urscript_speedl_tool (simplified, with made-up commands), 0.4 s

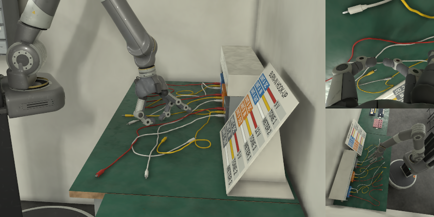R -19 523 1269, 18 98 -3, 85 -14 52, 15, tips 0 -20 158, 30 124 157, 0 18 160, -30 123 159. Base. Camera 560, 0 35 94, 100 0 0

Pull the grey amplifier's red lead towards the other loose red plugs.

speedl(in_tool([0.018, -0.145, -0.014, 0.26, 0.18, 0.63]), a=5)
rq_move(230)
set_thumb([0.000, 0.000, 0.000])
set_index([0.000, 0.000, 0.000])
set_middle([0.000, 0.000, 0.000])
set_ring([0.000, 0.000, 0.000])
set_base([0.000, 0.000, 0.000])
